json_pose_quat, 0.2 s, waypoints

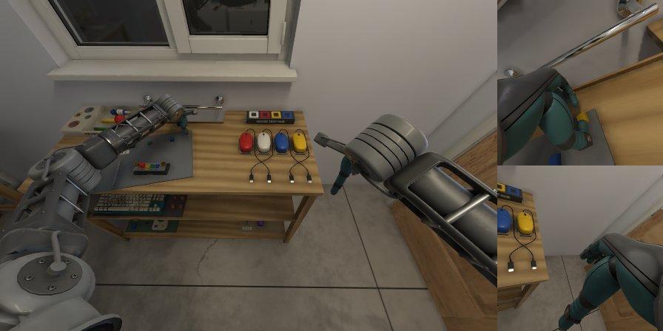R 578 39 236, 0 0 -100, 100 0 0, 96, tips 15 -12 123, 21 106 124, 4 106 125, -13 107 122. L 533 715 24, 0 -1 -100, -55 -84 0, 15, tips 17 -25 106, 17 -68 107, 6 -43 74, -10 -41 66. Camera 216 49 626, 46 40 -80, 66 -76 0
{"right": {"position": [0.578, 0.039, 0.236], "rotation": [0.000, -0.707, -0.707, 0.000], "gripper": 0.096, "thumb": [0.015, -0.012, 0.123], "index": [0.021, 0.106, 0.124], "middle": [0.004, 0.106, 0.125], "ring": [-0.013, 0.107, 0.122]}, "left": {"position": [0.533, 0.715, 0.024], "rotation": [0.002, 0.958, -0.285, 0.002], "gripper": 0.015, "thumb": [0.017, -0.025, 0.106], "index": [0.017, -0.068, 0.107], "middle": [0.006, -0.043, 0.074], "ring": [-0.010, -0.041, 0.066]}}

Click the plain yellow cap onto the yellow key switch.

{"right": {"rotation": [0.000, -0.708, -0.706, 0.000]}, "left": {"position": [0.531, 0.719, 0.006], "rotation": [0.002, 0.960, -0.279, 0.002], "gripper": 0.016, "thumb": [0.017, -0.025, 0.107], "middle": [0.007, -0.043, 0.074]}}
